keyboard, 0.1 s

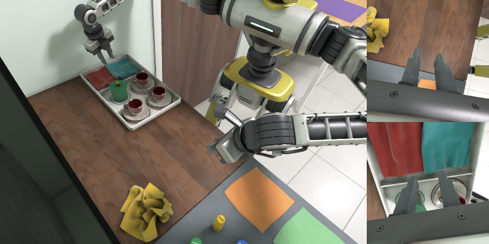R -291 625 871, 14 97 17, 59 -22 77, 31. L 109 511 359, -35 83 43, 71 -6 70, 22. Base. Camera 750, 4 76 65, 100 -5 0

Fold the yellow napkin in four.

R> d5 r10 s11 k1 q3 L> a1 s1 q2 l1
